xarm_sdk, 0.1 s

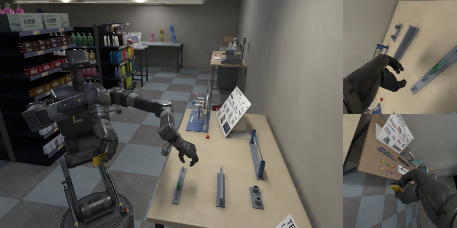R 672 -95 351, 11 -41 -91, 96 26 0, 6, tips 15 35 124, 23 56 125, 6 56 125, -10 43 56, -22 42 51. L 605 346 123, -31 25 -92, -78 -62 9, 26, tips 15 -27 125, 24 -67 126, 7 -67 125, -10 -40 66, -21 -39 60. Base. Camera 1381 -292 827, -76 52 -40, 56 83 1
right.set_servo_cartesian([672.4, -94.7, 351.2, 179.8, 24.9, 105.1])
right.set_gripper_position(55)
right.move_thumb(14.6, 35.0, 123.6)
right.move_index(23.1, 56.0, 125.1)
right.move_middle(6.3, 56.3, 124.8)
right.move_ring(-10.3, 42.8, 55.6)
right.move_little(-22.0, 41.7, 51.3)
left.set_servo_cartesian([604.6, 346.2, 123.1, 174.3, 22.7, -53.4])
left.set_gripper_position(228)
left.move_thumb(15.2, -26.6, 124.6)
left.move_index(23.7, -67.5, 125.7)
left.move_middle(6.6, -67.0, 125.2)
left.move_ring(-9.9, -39.9, 66.0)
left.move_little(-21.0, -38.8, 59.5)
base.move(0.0, 0.0, 0.0)

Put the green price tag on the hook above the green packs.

right.set_servo_cartesian([671.7, -94.6, 351.7, 179.8, 24.9, 105.1])
right.set_gripper_position(0)
right.move_thumb(15.1, 45.4, 120.1)
right.move_index(22.1, 50.5, 123.2)
right.move_middle(5.8, 51.4, 122.7)
right.move_ring(-10.7, 42.3, 56.0)
right.move_little(-21.3, 40.8, 52.2)
left.set_servo_cartesian([610.8, 333.0, 116.6, 175.2, 23.2, -52.1])
left.move_thumb(15.3, -26.6, 124.7)
left.move_index(23.7, -67.9, 125.7)
left.move_middle(6.5, -66.9, 125.2)
left.move_ring(-9.9, -39.8, 66.0)
left.move_little(-20.9, -39.5, 59.5)
